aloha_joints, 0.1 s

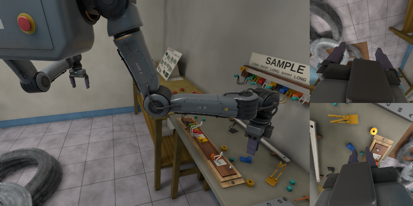R joints -1 17 94 82 -29 -96 63, 36 -745 939, -5 -7 -100, -79 61 0, 26. L joints 14 -4 7 89 -24 -104 17, 505 239 957, 0 0 -100, 0 -100 0, 94. Torso joints 593. Base. Camera -493 -440 1387, 88 13 -46, 15 -99 0
[0.243, -0.070, 0.130, 1.560, -0.419, -1.814, 0.299, 1.00, -0.020, 0.303, 1.640, 1.429, -0.511, -1.670, 1.097, 0.28, 0.593, 0.000, 0.000, 0.000]

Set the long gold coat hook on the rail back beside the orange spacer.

[0.243, -0.071, 0.130, 1.563, -0.420, -1.817, 0.299, 1.00, -0.067, 0.500, 1.712, 1.146, -0.644, -1.611, 0.974, 0.28, 0.592, 0.000, 0.000, 0.000]
